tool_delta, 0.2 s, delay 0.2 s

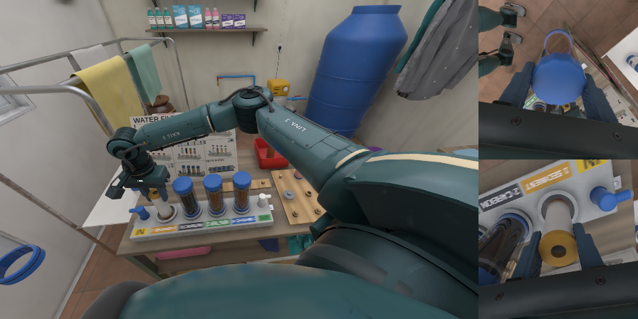R -260 427 297, 0 100 -1, -100 0 1, 37. L -390 187 88, 0 100 0, -61 0 79, 57. Base. Head -35 42. Camera 565, 0 67 74, 100 0 0

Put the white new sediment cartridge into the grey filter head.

R499500503500500500520 L500501500500500500490 B500500500
